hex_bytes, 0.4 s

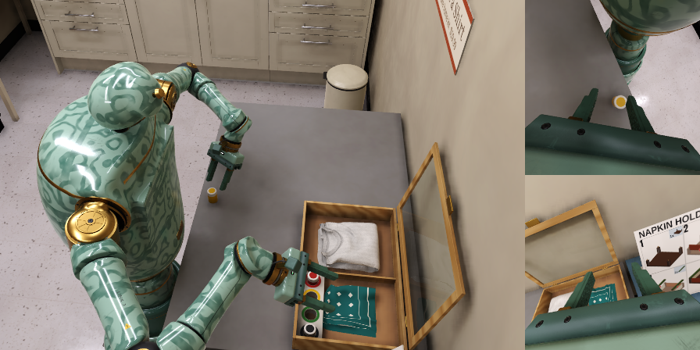R 138 951 558, 89 45 -12, -18 9 -98, 66. L -161 1152 1078, -35 85 -40, -75 0 66, 51. Base. Camera 1261, -1 72 69, 100 1 0

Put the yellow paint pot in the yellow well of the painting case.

8907F180E8298F76CE5E478E91F8AC7F57FA812895800800800
